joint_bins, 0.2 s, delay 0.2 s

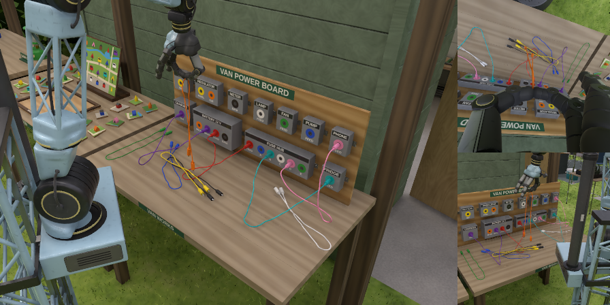R joints 15 5 59 107 0 62 -87, 472 372 462, 6 15 -99, -65 76 8, 0, tips 0 -11 159, 30 95 177, 0 7 162, -30 94 177. Torso joints 534. Base. Camera 178 -888 985, 29 79 -54, 94 -34 1

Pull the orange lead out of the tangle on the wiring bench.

128 128 128 128 128 128 128 0 128 128 128 128 128 128 128 128 128 128 128 128 128 128 128 128
